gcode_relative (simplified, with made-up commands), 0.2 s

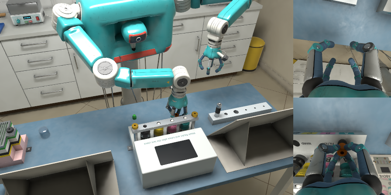R 415 76 92, -1 -1 -100, 80 59 -1, 16, tips 0 -15 121, 15 0 121, 0 14 121, -14 0 121. L 294 316 206, 0 0 -100, 71 -71 0, 55, tips 0 34 123, 34 0 123, 0 -34 123, -34 0 123. Base. Camera 1053 -321 838, -71 28 -65, 39 92 -2

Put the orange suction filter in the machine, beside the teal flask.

T1 G91 G1 X-0.3 Y0.5 Z-7.5 A0.0 B0.0 C0.0 S0.5
T2 G91 G1 X0.0 Y0.0 Z0.0 A0.0 B0.0 C0.0 S54.8
